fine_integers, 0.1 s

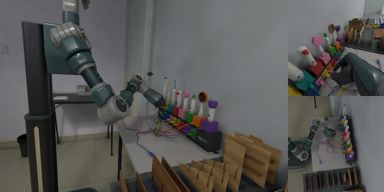R 563 -85 162, 68 21 -70, 25 -97 -5, 1, tips 17 34 124, 16 56 126, 6 44 67, -10 42 59, -21 40 54. Base. Camera 153 -820 355, 35 92 -17, 94 -34 6
56322,-8490,16174,-27535,-3157,-11395,95,1706,3419,12431,1595,5647,12578,625,4382,6663,-955,4177,5894,-2113,4018,5377,0,0,0

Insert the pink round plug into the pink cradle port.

58721,-12231,14927,-28085,-703,-10931,0,1758,4098,12231,1702,5056,12389,618,4375,6698,-964,4194,5863,-2075,4018,5379,22,6,-2
